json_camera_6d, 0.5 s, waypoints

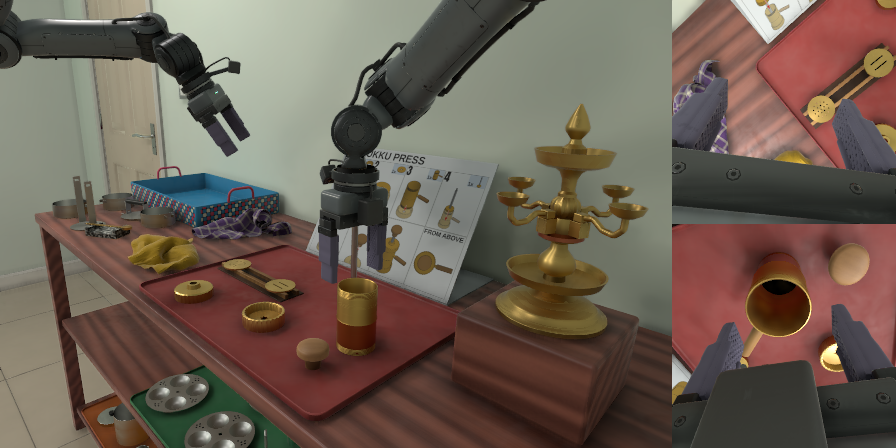R 26 66 711, -2 96 27, -78 16 -60, 82. L -222 -184 1019, 50 78 38, -8 48 -88, 94. Base. Camera 401, 1 -96 -28
{"right": {"position": [0.026, 0.066, 0.711], "rotation": [0.620, 0.225, -0.752, -0.784, 0.156, -0.600], "gripper": 0.082}, "left": {"position": [-0.222, -0.184, 1.019], "rotation": [0.862, -0.406, -0.304, -0.085, 0.476, -0.876], "gripper": 0.094}, "base": [0.000, 0.000, 0.000]}

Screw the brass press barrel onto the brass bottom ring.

{"right": {"position": [0.035, 0.067, 0.707], "rotation": [0.672, 0.213, -0.709, -0.740, 0.173, -0.650], "gripper": 0.082}, "left": {"position": [-0.222, -0.184, 1.019], "rotation": [0.863, -0.405, -0.303, -0.085, 0.476, -0.875], "gripper": 0.094}, "base": [0.000, 0.000, 0.000]}
